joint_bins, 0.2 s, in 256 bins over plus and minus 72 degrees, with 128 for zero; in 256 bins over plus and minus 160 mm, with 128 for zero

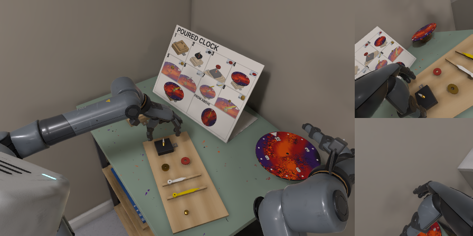R joints 36 24 -33 120 -5 -73 138, 636 -27 353, 67 73 -16, 70 -68 -21, 96, tips 17 -13 122, 29 106 123, 6 107 125, -18 107 121. L joints -7 67 4 114 69 -60 -2, 518 418 80, -1 0 -100, -94 34 0, 76, tips 17 -1 123, 28 -93 125, 6 -93 125, -13 -40 67. Torso joints 680. Camera 129 -144 783, 46 57 -68, 77 -63 -1

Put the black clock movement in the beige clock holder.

128 128 128 128 128 128 128 255 128 128 128 128 128 128 128 128 128 128 128 128 128 126 125 126 126 131 126 202 128 128 128 128 128 128 128 128 128 128 128 128 128
